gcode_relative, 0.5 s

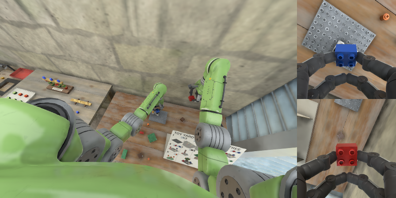R 529 -193 339, 0 0 -100, 93 36 0, 25, tips 18 -20 146, 18 21 146, -18 5 141, -18 -5 141. L 504 50 105, -10 1 -100, -48 88 5, 25, tips 19 19 146, 18 -22 146, -18 -5 141, -18 5 141. Base. Camera 101 17 897, 51 14 -85, 25 -97 0

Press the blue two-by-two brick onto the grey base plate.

T1 G91 G1 X0.0 Y0.0 Z0.0 A0.0 B0.0 C0.0 S9.8
T2 G91 G1 X-28.2 Y0.5 Z-2.3 A8.2 B0.5 C48.2 S10.3
T2 M100 (index) 1.0 0.8 -0.9
